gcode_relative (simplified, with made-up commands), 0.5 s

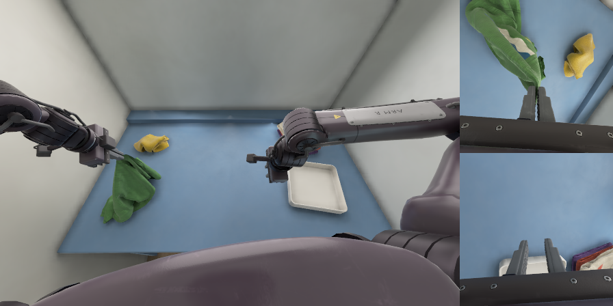R 389 -201 183, 30 -3 -95, 95 -12 30, 25. L 489 318 259, 30 -6 -95, 95 14 29, 3. Base. Camera 128 -11 689, 59 -9 -80, -16 -99 0

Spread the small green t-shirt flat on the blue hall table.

T2 G91 G1 X13.4 Y-67.7 Z72.2 A-2.2 B-10.7 C-4.0 S3.9
